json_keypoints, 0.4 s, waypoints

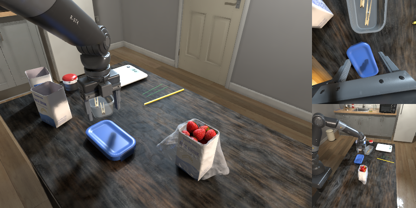R 340 -457 88, 1 -1 -100, -12 -99 1, 84. Camera -142 -191 483, 57 -59 -57, -71 -70 2
{"arm": {"points": [339.6, -455.7, 208.1, 346.5, -404.7, 87.8, 334.2, -508.3, 88.4]}}

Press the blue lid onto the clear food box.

{"arm": {"points": [288.4, -435.0, 182.6, 288.9, -370.3, 62.4, 288.5, -500.3, 62.8]}}
